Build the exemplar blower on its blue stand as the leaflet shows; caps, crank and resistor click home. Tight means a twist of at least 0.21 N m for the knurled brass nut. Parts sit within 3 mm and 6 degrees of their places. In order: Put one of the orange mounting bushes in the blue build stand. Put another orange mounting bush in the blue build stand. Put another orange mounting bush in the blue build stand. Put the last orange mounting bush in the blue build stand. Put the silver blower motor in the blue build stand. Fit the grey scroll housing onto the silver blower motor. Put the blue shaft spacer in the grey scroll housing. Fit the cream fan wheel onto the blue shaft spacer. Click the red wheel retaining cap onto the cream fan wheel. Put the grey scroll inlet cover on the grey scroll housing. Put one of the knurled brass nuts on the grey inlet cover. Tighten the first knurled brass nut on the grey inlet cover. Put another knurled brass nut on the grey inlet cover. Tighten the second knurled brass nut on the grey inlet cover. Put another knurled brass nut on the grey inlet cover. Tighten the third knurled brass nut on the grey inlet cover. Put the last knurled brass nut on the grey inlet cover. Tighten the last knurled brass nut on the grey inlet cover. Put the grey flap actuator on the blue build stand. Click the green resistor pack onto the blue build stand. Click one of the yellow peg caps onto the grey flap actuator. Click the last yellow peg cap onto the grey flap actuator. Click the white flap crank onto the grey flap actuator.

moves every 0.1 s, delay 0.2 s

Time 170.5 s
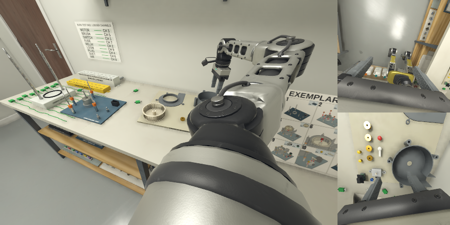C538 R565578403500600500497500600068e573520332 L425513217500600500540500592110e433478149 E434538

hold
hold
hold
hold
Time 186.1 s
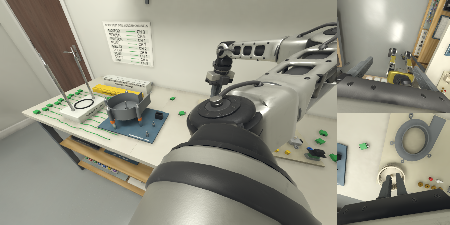C538 R558578383500600500597500525014e580512318 L425513217500600500540500592110e431478150 E434538

B431500490
B429500490
B428501490
B429501490
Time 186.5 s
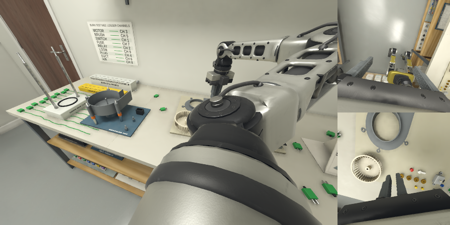C538 R558578383500600500597500525014e583512316 L425513217500600500540500592110e434478149 E434538

R500500500 B431501490
B434501490
B438500491
B443500492
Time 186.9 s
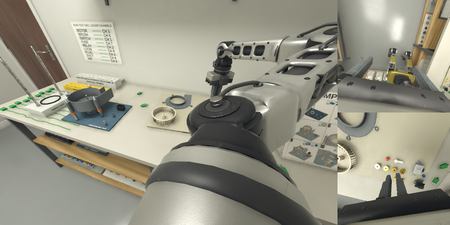C538 R558578383500600500597500525014e579512318 L425513217500600500540500592110e431478150 E434538

B449500493
B456501494
B463500495
B471500496
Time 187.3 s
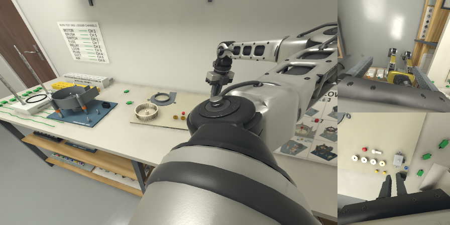C538 R558578383500600500597500525014e580513317 L425513217500600500540500592110e432478150 E434538

B480500497
B489500498
hold
hold
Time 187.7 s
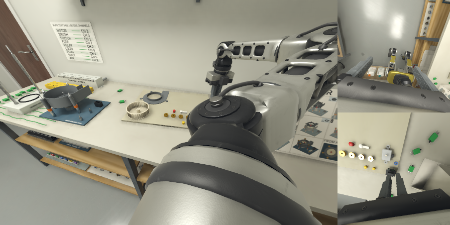C538 R558578383500600500597500525014e582513317 L425513217500600500540500592110e433478149 E434538

hold
hold
hold
R501520500500500500520
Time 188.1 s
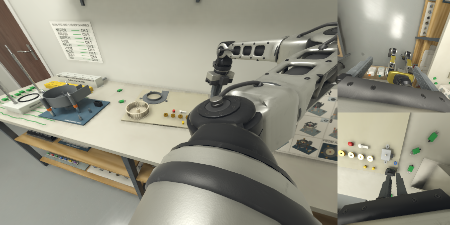C538 R558578383500600500597500525014e583512316 L425513217500600500540500592110e434478149 E434538

R502540500
R503549500500501500500
R504547500e499515508
R503543500e498515509
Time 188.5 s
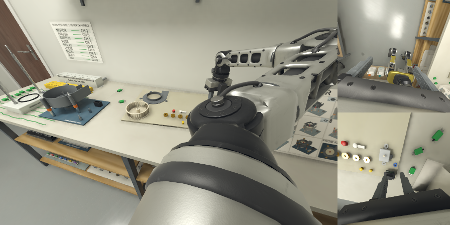C538 R559587383500600500597500525034e583514318 L425513217500600500540500592110e434478149 E434538

R502538500e497513509
R501529500e497511508
R501519500
R501509500
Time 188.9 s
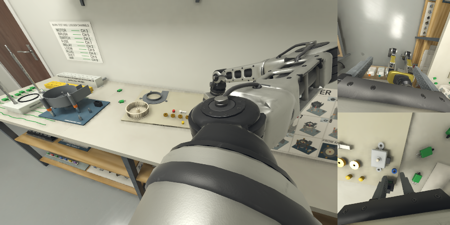C538 R560605383500600500597500524034e582520321 L425513217500600500540500592110e434478149 E434538

R500503500
hold
hold
R500510499
R501519499
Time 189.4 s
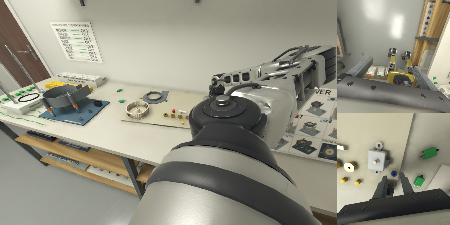C538 R560611383500600500597500524034e581522323 L425513217500600500540500592110e434478149 E434538

R501518499
R501511500
hold
hold
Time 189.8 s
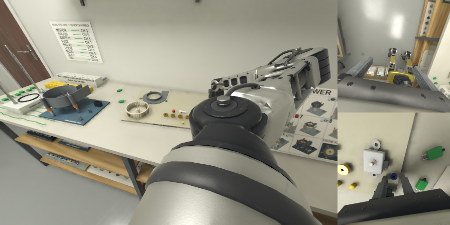C538 R560616383500600500597500524034e580524324 L425513217500600500540500592110e434478149 E434538

R500500500
hold
R500500500500500500466
hold
hold
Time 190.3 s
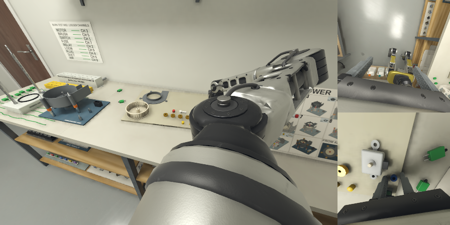C538 R560617383500600500597500524034e580524325 L425513217500600500540500592110e434478149 E434538

hold
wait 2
R500498500
R499484500
R495470499
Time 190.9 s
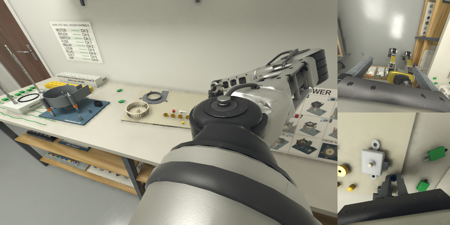C538 R560617383500600500597500524016e580524325 L425513217500600500540500592110e434478149 E434538

R480467497500501500500e502490495
R463472495500502500500e498493501
R453477495500502500500
R450480494499503500500
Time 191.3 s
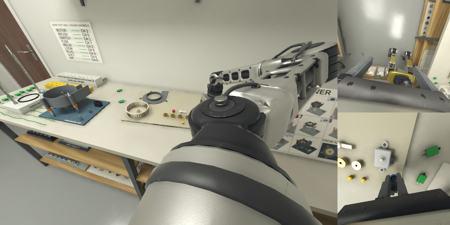C538 R554606382500600500597500523016e581521323 L425513217500600500540500592110e434478149 E434538

R449481494
R449482494500502501500
R449481494500503501500e487507517
R449481494500503500500
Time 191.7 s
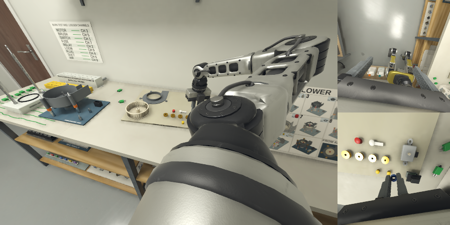C538 R536598380501600500598499520016e577518327 L425513217500600500540500592110e434478149 E434538

R449481495500502500500
R450482494500502500500
R450481494500503500500
R450481495
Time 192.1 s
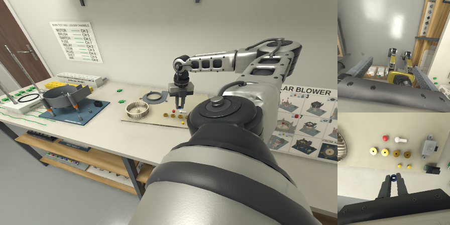C538 R512589377500600500599500516016e571521335 L425513217500600500540500592110e434478149 E434538

R452482495500502500500
R455484495500502501500
R464487496500502501500
R475491497
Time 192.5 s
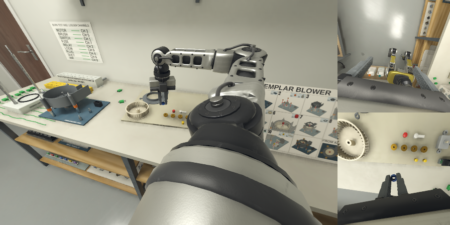C538 R491581375500600500599500513016e558526345 L425513217500600500540500592110e434478149 E434538

R487495499500501500500
hold
hold
hold
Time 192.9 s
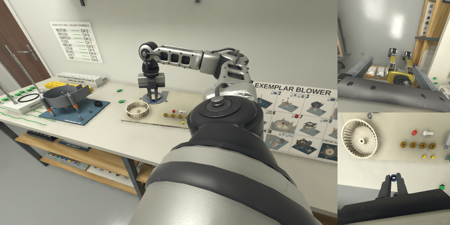C538 R482578374500600500599500511016e550530349 L425513217500600500540500592110e434478149 E434538

hold
B501500500
B504500501
B511500502
B520500503
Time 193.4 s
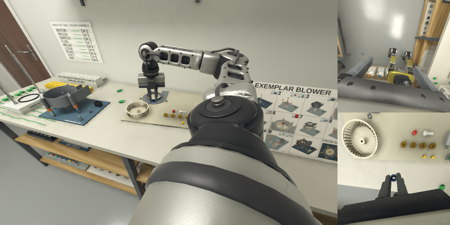C538 R482578374500600500599500511016e549530349 L425513217500600500540500592110e434478149 E434538

B528500503
B535500505
B542500506
B549500507
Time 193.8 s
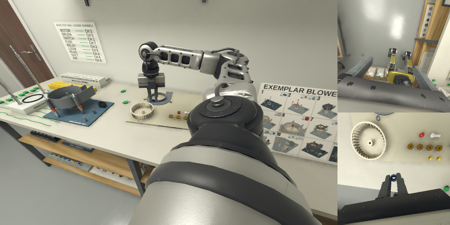C538 R482578374500600500599500511016e549530349 L425513217500600500540500592110e434478149 E434538

B555501507
B560501508
B564501509
B567500510
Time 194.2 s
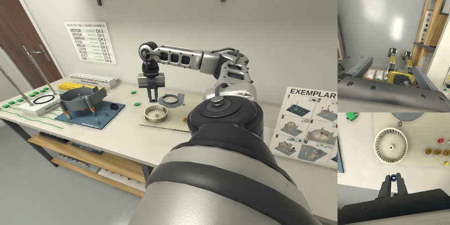C538 R482578374500600500599500511016e553530348 L425513217500600500540500592110e436478148 E434538

B570500510
B572501510
B573501510
B572501511
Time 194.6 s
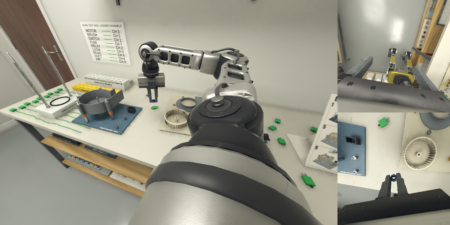C538 R482578374500600500599500511016e549530349 L425513217500600500540500592110e434478149 E434538

B571501511
B569501510
B567500509
B563500509
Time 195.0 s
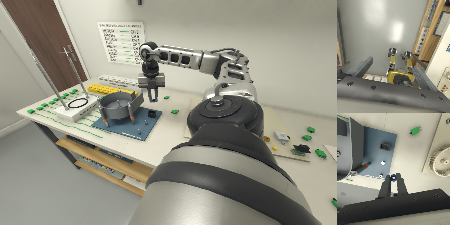C538 R482578374500600500599500511016e553530348 L425513217500600500540500592110e437478147 E434538

B558500508
B553501507
B547500507
B540500506
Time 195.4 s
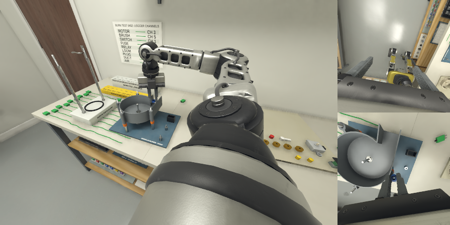C538 R482578374500600500599500511016e550530349 L425513217500600500540500592110e434478149 E434538

B533500505
B525500503
B517500502
B509500501
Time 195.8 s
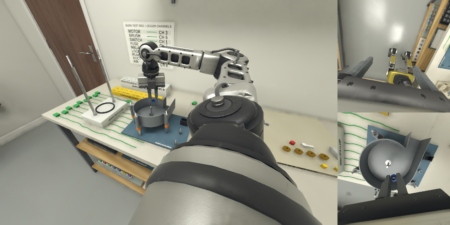C538 R482578374500600500599500511016e551530349 L425513217500600500540500592110e435478148 E434538

hold
hold
hold
hold
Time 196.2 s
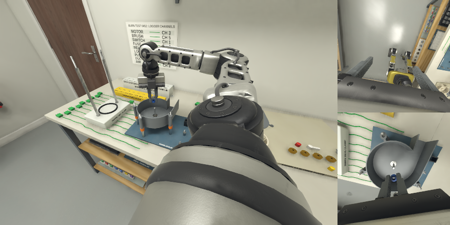C538 R482578374500600500599500511016e550530349 L425513217500600500540500592110e434478149 E434538

hold
R501510500
R501520501
R501521501
R500515500
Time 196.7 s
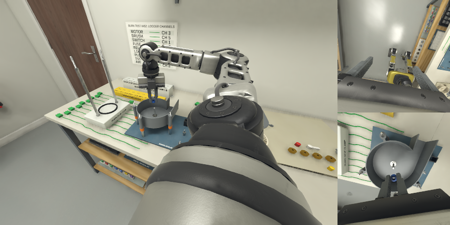C538 R482579374500600500599500511016e550530349 L425513217500600500540500592110e434478149 E434538

R500507499
hold
R500500500
hold
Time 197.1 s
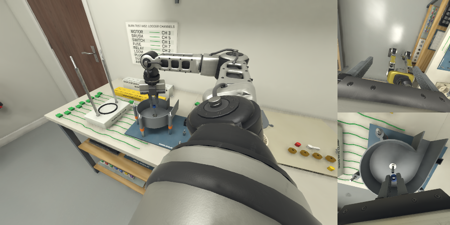C538 R482586374500600500599500511016e550530349 L425513217500600500540500592110e434478149 E434538

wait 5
R499502505
R498505509
R499506507
R500506503
R500507501
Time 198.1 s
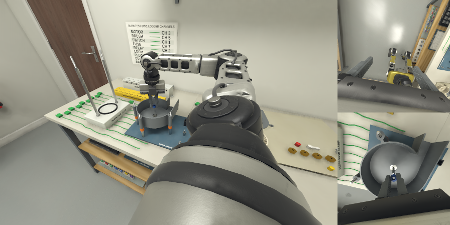C538 R482587376500600500599500511016e549531350 L425513217500600500540500592110e434478149 E434538

R500510500
R500518500
R500526500
R500526500
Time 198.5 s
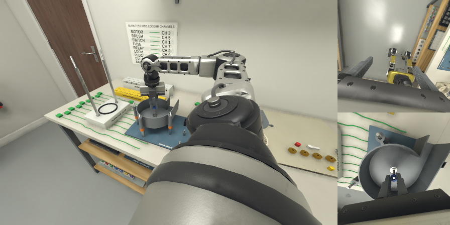C538 R482590376500600500599500511016e549531350 L425513217500600500540500592110e434478149 E434538

R500520500
R500511500
hold
hold
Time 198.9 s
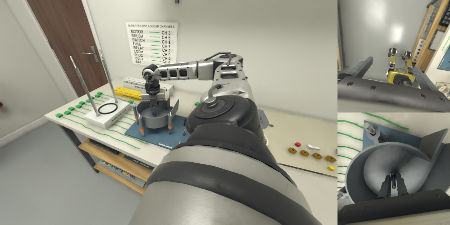C538 R482600376500600500599500511016e548532350 L425513217500600500540500592110e434478149 E434538

R500500500500500500512
hold
hold
hold
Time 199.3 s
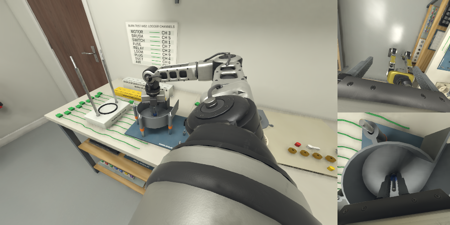C538 R482601376500600500599500511028e547532350 L425513217500600500540500592110e434478149 E434538

R500498500
R500491500
R500482500
R502469500
R507460501
